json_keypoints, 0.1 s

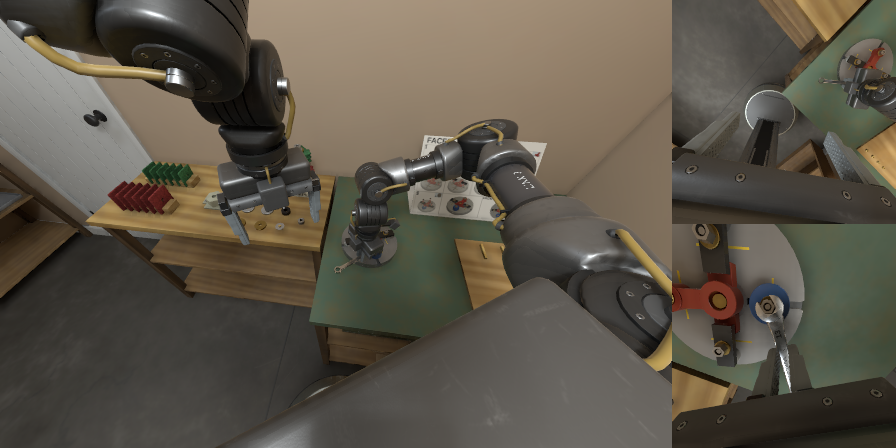R 450 -266 63, 3 0 -100, -99 -13 -3, 13. L 384 -45 389, 0 0 -100, 0 -100 0, 110. Base. Camera 121 -31 674, 60 -26 -76, -40 -92 0
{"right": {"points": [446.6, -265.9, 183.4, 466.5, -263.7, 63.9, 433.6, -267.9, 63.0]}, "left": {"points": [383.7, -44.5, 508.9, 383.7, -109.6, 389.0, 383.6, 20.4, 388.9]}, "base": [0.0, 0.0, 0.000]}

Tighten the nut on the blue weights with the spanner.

{"right": {"points": [456.1, -263.9, 183.2, 470.3, -265.3, 63.6, 450.4, -264.5, 62.9]}, "left": {"points": [383.9, -44.7, 508.8, 383.9, -109.7, 388.8, 383.9, 20.3, 388.8]}}
